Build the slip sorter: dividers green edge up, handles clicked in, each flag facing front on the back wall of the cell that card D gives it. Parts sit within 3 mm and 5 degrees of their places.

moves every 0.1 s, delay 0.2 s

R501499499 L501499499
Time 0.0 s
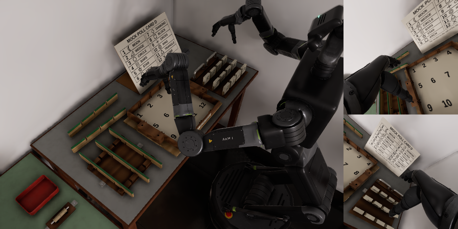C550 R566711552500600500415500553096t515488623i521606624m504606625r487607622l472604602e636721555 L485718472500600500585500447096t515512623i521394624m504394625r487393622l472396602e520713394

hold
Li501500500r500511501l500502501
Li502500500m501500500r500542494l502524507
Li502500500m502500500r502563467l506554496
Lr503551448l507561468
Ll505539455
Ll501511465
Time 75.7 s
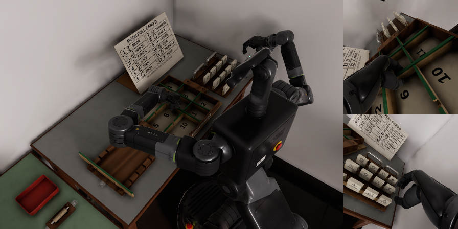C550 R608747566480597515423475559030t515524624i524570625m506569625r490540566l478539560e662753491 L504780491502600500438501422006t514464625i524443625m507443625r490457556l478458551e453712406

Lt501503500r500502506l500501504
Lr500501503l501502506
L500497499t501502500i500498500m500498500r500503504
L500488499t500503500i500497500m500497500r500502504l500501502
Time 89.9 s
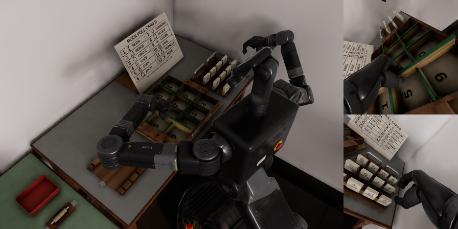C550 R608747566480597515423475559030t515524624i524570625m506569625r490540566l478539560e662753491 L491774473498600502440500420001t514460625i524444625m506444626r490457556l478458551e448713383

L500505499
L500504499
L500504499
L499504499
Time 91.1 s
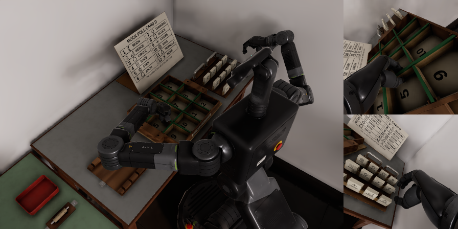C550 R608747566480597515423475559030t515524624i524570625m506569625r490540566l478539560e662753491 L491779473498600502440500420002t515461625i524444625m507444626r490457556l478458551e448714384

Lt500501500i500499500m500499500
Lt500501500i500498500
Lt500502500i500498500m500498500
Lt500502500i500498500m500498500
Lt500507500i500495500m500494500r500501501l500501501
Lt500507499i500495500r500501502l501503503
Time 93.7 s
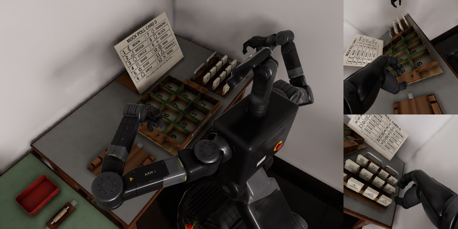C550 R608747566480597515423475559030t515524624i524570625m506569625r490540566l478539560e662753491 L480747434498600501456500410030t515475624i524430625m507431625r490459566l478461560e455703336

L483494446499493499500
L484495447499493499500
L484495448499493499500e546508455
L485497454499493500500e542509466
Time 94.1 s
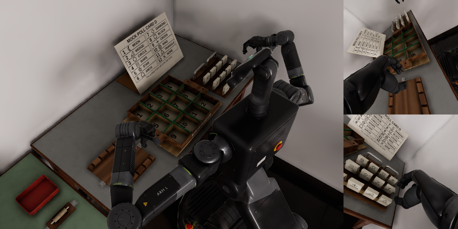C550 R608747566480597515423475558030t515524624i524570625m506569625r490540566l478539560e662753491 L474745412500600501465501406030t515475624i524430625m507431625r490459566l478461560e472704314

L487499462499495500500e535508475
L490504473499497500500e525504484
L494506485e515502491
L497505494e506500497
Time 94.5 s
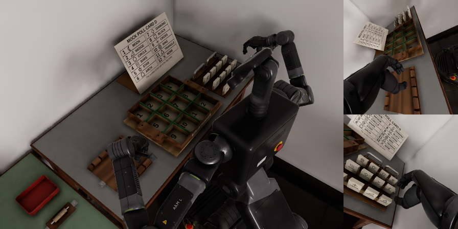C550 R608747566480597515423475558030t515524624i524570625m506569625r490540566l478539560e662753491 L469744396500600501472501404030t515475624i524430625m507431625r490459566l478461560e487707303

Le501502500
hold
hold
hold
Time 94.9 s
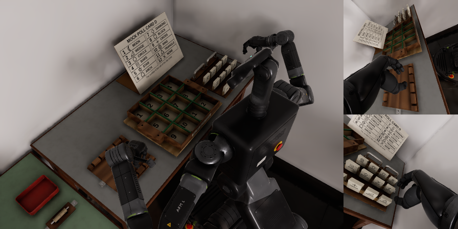C550 R608747566480597515423475558030t515524624i524570625m506569625r490540566l478539560e662753491 L469746394500600500472500404030t515475624i524430625m507431625r490459566l478461560e488708302

hold
hold
L499500502
L499500503
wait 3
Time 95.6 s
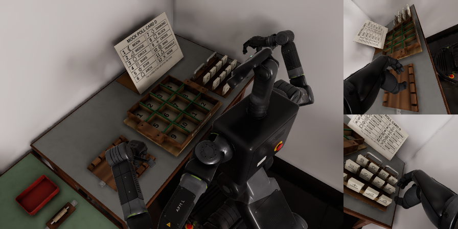C550 R608747566480597515423475558030t515524624i524570625m506569625r490540566l478539560e662753491 L469746395500600500472500404030t515475624i524430625m507431625r490459566l478461560e488708302

hold
R497500501
R492500501499499501500
R487499501499498501500
R482498502499498502500
R477498501499497502500e491500509
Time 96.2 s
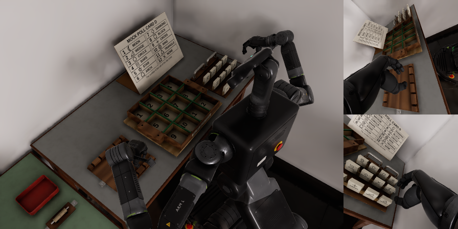C550 R606747566479597514422475558030t515524624i524570625m506569625r490540566l478539560e661753492 L469746395500600500472500404030t515475624i524430625m507431625r490459566l478461560e488708302

R473498501498496502500e489501511
R468498500498495503500
R465497500498495503500
R461495499498495503500
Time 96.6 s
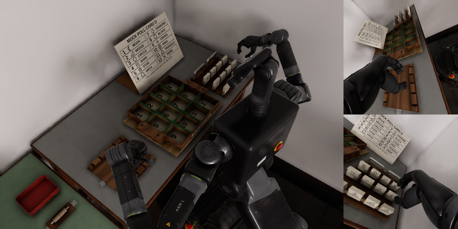C550 R597746566476597511421474555030t515524624i524570625m506569625r490540566l478539560e658752496 L469746395500600500472500404030t515475624i524430625m507431625r490459566l478461560e488708302

R458494498498494503500
R456494496497494503500
R454493495497494502500
R454492493498494501500e482490519
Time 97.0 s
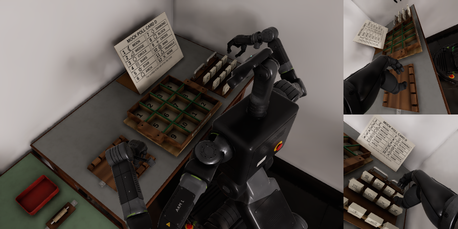C550 R579744564472596505417473549030t515524624i524570625m506569625r490540566l478539560e652750503 L469746395500600500472500404030t515475624i524430625m507431625r490459566l478461560e488708302

R454491492498494501500e483487519
R454491490498494501500e484484519
R455491489497494500500e483483520
R458492489498494499500e484481519
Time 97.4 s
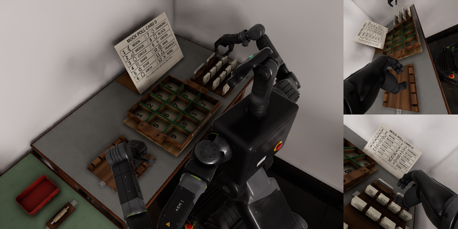C550 R563742561471596500414474543030t515524624i524570625m506569625r490540566l478539560e645745511 L468746395500600500472500404030t515475624i524430625m507431625r490459566l478461560e488708302

R461492489498495498500e485479518
R464493489499496497500e486477516
R467494489499498497500e487474516
R471495491499499496500e489474514
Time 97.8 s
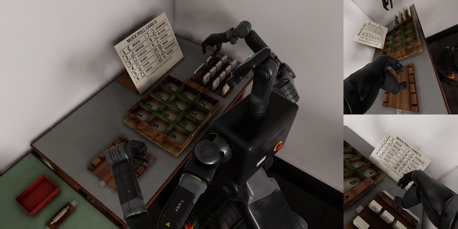C550 R545738556474597495410478537030t515524624i524570625m506569625r490540566l478539560e638736518 L468746395500600500472500404030t515475624i524430625m507431625r490459566l478461560e488708302

R476497493499500496500e490473513
R480498495500500495500e492473511
R484499497500501495500e494473509
R488499499500502495500e495472508 L500499500
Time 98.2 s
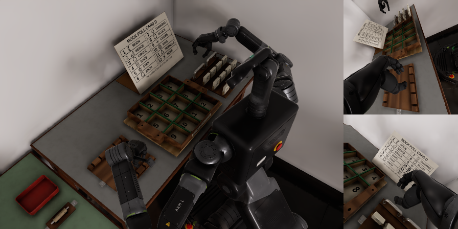C550 R536737553480598494408483536030t515524624i524570625m506569625r490540566l478539560e634726523 L468746395500600500472500404030t515475624i524430625m507431625r490459566l478461560e488708302

R492499502500504495500e497472506
R497500505501505495500e498473505
R499500507501505495500e498473504
R502501508501505495500e501476502
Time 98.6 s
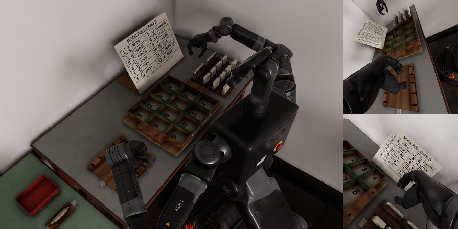C550 R532737553488599495409491540030t515524624i524570625m506569625r490540566l478539560e632715526 L468746395500600500472500404030t515475624i524430625m507431625r490459566l478461560e488708302

R504500509501506496500e501477501
R506500511501507496500e503478500
R508500512501507496500e502479500
R509500512501506497500e503482499
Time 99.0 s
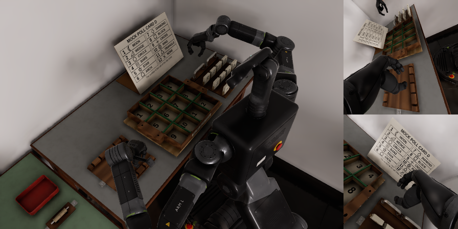C550 R533738557494600497412496547030t515524624i524570625m506569625r490540566l478539560e632705527 L468746395500600500472500404030t515475624i524430625m507431625r490459566l478461560e488708302

R510499511501506497500e505485498
R509499511501506498500e504485498
R509499510501505498500e504488498
R508499509501504498500e503488498
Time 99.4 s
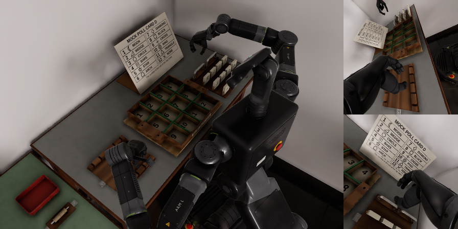C550 R537738561498600499416499555030t515524624i524570625m506569625r490540566l478539560e633699526 L468746395500600500472500404030t515475624i524430625m507431625r490459566l478461560e488708302

R507499507501504498500e501491499
R505499505501503499500e501492499
R504499504500502500500
R502499502500501500500
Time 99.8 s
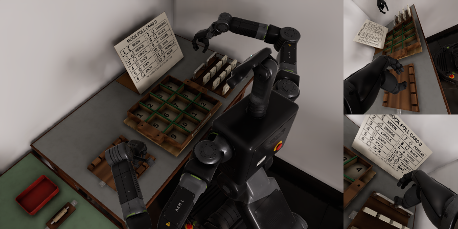C550 R540738564500600500419500559030t515524624i524570625m506569625r490540566l478539560e634695526 L468746395500600500472500404030t515475624i524430625m507431625r490459566l478461560e488708302

hold
hold
hold
hold
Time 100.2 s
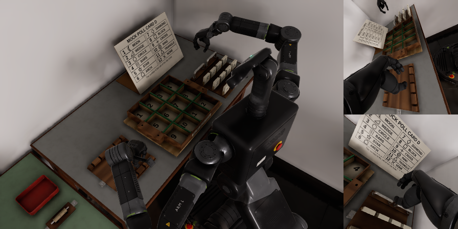C550 R541738565500600500420500560030t515524624i524570625m506569625r490540566l478539560e635694525 L468746395500600500472500404030t515475624i524430625m507431625r490459566l478461560e488708302

hold
R501500501
R501501502
hold
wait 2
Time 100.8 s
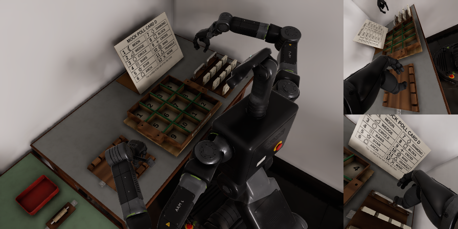C550 R541738565500600500420500560030t515524624i524570625m506569625r490540566l478539560e635695525 L468746395500600500472500404030t515475624i524430625m507431625r490459566l478461560e488708302

R501511500503500504500t500499500i500501500m500502500
R502524500506501508500
R503536499509501512500m500501500
R503540498511500514500
R503540498510500513500
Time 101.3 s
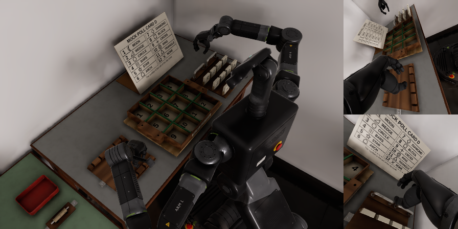C550 R541746565491599507421488560032t515524624i524570625m506571625r490540566l478539560e640699524 L468746395500600500472500404030t515475624i524430625m507431625r490459566l478461560e488708302

R502536498508500510500
R500528498504500506500
R500521499
R500511500
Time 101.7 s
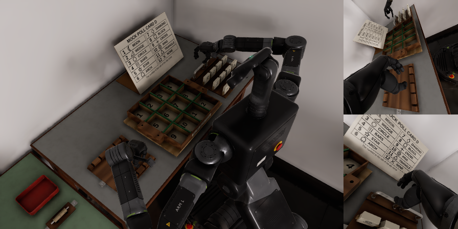C550 R541759565478596517424472558032t515523624i524571625m506570625r490540566l478539560e645707522 L468746395500600500472500404030t515475624i524430625m507431625r490459566l478461560e488708302

hold
hold
hold
hold
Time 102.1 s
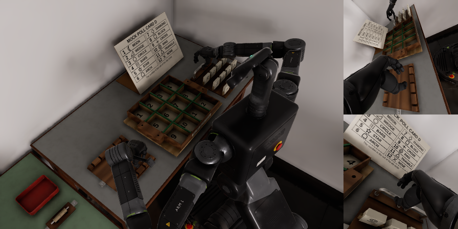C550 R541763565477596518424471558032t515523624i524571625m506570625r490540566l478539560e645708522 L468746395500600500472500404030t515475624i524430625m507431625r490459566l478461560e488708302

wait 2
R500509501t500501500i500499500
R499516501t501506499i500497499m500497499r500500499l501500499e498502501
R500520500500499500500t500502500i500498500m500498500r500499500l501500500
R500514500t500503500i500498500m500498500r500499500
R501510500t500509498i499495499m500496499r500500498l500500498
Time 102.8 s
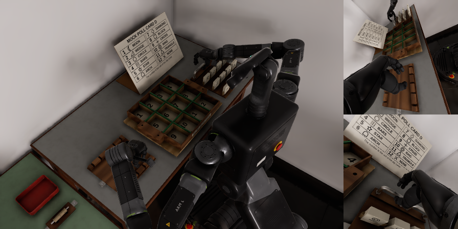C550 R541768565476596518424471558027t515527624i524568625m506568625r490540566l479539559e644709522 L468746395500600500472500404030t515475624i524430625m507431625r490459566l478461560e488708302

Rt500499500i500499500m500499500r500501500l500499500
Rt500506499i500497499m500496499r500501499l500500499
Rt500497502i501501501m500500501r500500501l500500501
Rt500501501i500497501m500496501r500500501
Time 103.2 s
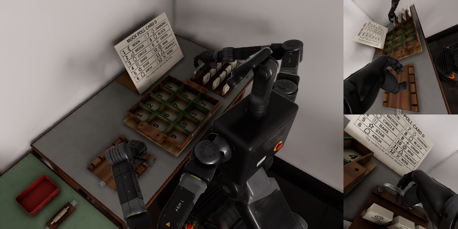C550 R541771565476596518424471557021t515530623i523566625m506566625r490540565l479539559e644710522 L468746395500600500472500404030t515475624i524430625m507431625r490459566l478461560e488708302

Rt500501501
Rt500505500i500495500m500495500
Rt500505500i500494500m500494500
Rt500505500i500494500m500494500
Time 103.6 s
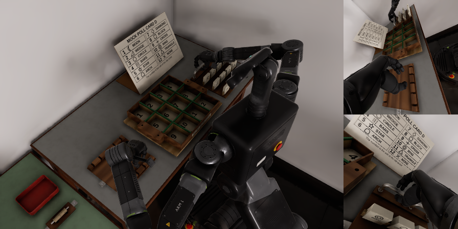C550 R541771565476596518424471557015t515532625i524563626m506562626r490540566l478539559e644710522 L468746395500600500472500404030t515475624i524430625m507431625r490459566l478461560e488708302

Rt500505500i500494500m500495500
Rt500500499m500500499
Rt500508497i499496498m500496497r500500499
Rt501516494i498493497m500492496r500500497l501500497
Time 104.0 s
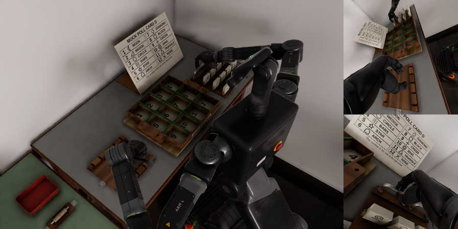C550 R541770565476596518424471557009t515534625i524558626m506558626r490540566l478539559e644710522 L468746395500600500472500404030t515475624i524430625m507431625r490459566l478461560e488708302

Rt502522492i498491496m500490496
Rr500500497
Rm499491496r500500497l501500498
Rl501500498
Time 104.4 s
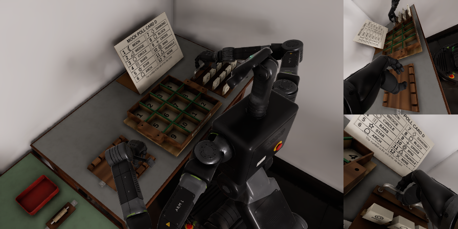C550 R541771565477596518424471557007t515535624i524557625m507557625r490540562l479539556e644710522 L468746395500600500472500404030t515475624i524430625m507431625r490459566l478461560e488708302

Rr500500497l500500498
Rr500500497l500500498
R500493500
R500481500r500501498l500501498
R497468496
R491460487500499500500
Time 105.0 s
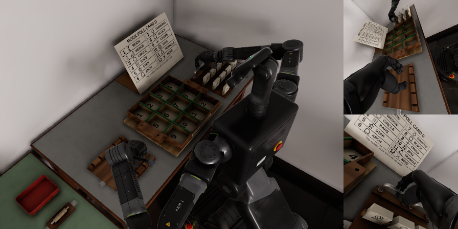C550 R541768565477596518424471557007t515535624i524557625m506557625r490540558l479540553e645709522 L468746395500600500472500404030t515475624i524430625m507431625r490459566l478461560e488708302

R485463476500494500500r499501498l500501499
R482472469500487500500
R479484464500481500500e496490502
R475492458500479501500r500502499l500501499e490492504
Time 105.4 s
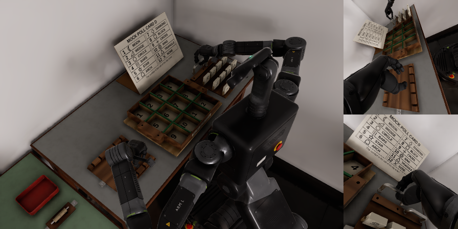C550 R537755558476596517421470553007t515535624i524557625m506557625r490541557l478541552e645705522 L468746395500600500472500404030t515475624i524430625m507431625r490459566l478461560e488708302

R472497453500479501500
R471499450499479500500
R470499449499478500500
R469499449499478501500
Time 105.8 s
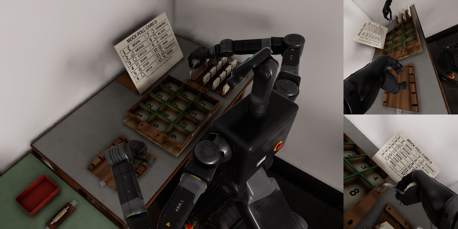C550 R527752541471595510409470529007t515535624i524557625m506557625r490543556l478542551e640703524 L468746395500600500472500404030t515475624i524430625m507431625r490459566l478461560e488708302

R469499449500479501500e469495508
R470499449500479501500e466494507
R470498450500479501500e465495507
R470499450499479500500e462499506
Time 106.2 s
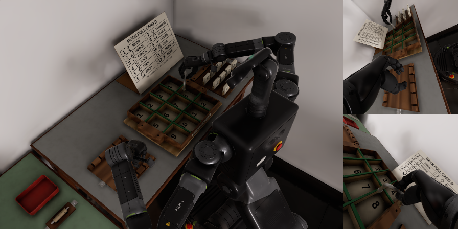C550 R515752520470595500405470502007t515535624i524557625m506557625r490543556l478542551e628701527 L468746395500600500472500404030t515475624i524430625m507431625r490459566l478461560e488708302

R470500449499479500500e457502504
R470497450500479501500e456503501
R470500449500479501500e453508499
R470499449500479501500e453513497
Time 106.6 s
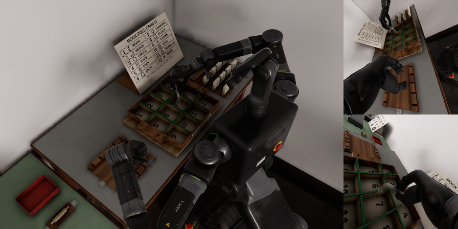C550 R503752499471595491408469474007t515535624i524557625m506557625r490543556l478542551e612701529 L468746395500600500472500404030t515475624i524430625m507431625r490459566l478461560e488708302

R471499450499479500500e452516494
R470498450499478501500e450517490
R471499452500479501500
R473500455500479501500
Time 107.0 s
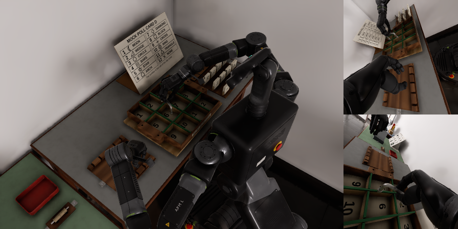C550 R491752478474595483420469449007t515535624i524557625m506557625r490543556l478542551e592707526 L468746395500600500472500404030t515475624i524430625m507431625r490459566l478461560e488708302

R477500460500481501500
R480502465499484501500
R485504473500489501500
R490508482e481505489
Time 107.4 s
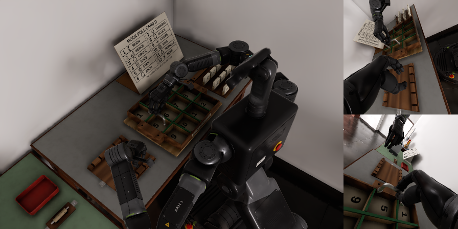C550 R480752458480595475439468427007t515535624i524557625m506557625r490543556l478542551e574714519 L468746395500600500472500404030t515475624i524430625m507431625r490459566l478461560e488708302

R495508491500499500500
hold
hold
hold
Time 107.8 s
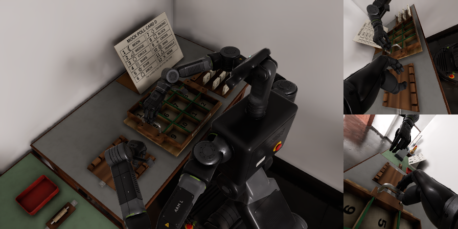C550 R477755453481595474443468425007t515535624i524557625m506557625r490543556l478542551e569716516 L468746395500600500472500404030t515475624i524430625m507431625r490459566l478461560e488708302

Rt503520493i498490496
hold
R502499501
hold
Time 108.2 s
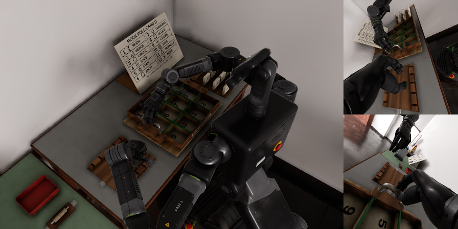C550 R477755453481595474443468425007t515535624i524557625m506557625r490543556l478542551e569716516 L468746395500600500472500404030t515475624i524430625m507431625r490459566l478461560e488708302

hold
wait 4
R500499500
R498499499502499500500
R496499498503499499500
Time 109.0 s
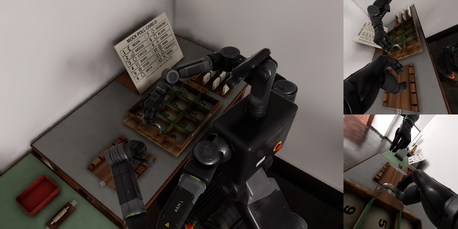C550 R477755453481595474443468425007t515535624i524557625m506557625r490543556l478542551e570716516 L468746395500600500472500404030t515475624i524430625m507431625r490459566l478461560e488708302

R496499497503499499500
R497500498502499499500
R498500499
R498500499
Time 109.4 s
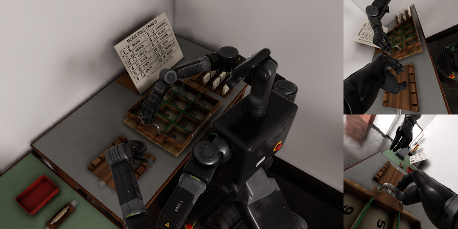C550 R475756452483596478443472423007t515535624i524557625m506557625r490543556l478542551e567714514 L468746395500600500472500404030t515475624i524430625m507431625r490459566l478461560e488708302

hold
R500501500
R501502501
R501503501
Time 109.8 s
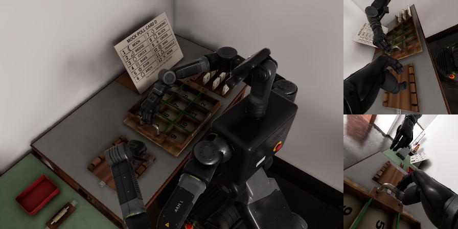C550 R475756452483596478444472422007t515535624i524557625m506557625r490543556l478542551e566715514 L468746395500600500472500404030t515475624i524430625m507431625r490459566l478461560e488708302

R501503501
R501504500
R501504500
R501504500
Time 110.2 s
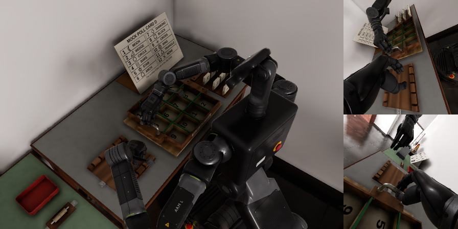C550 R475758452482596478444472422007t515535624i524557625m506557625r490543556l478542551e566716514 L468746395500600500472500404030t515475624i524430625m507431625r490459566l478461560e488708302

R501503501
R501502501
hold
hold
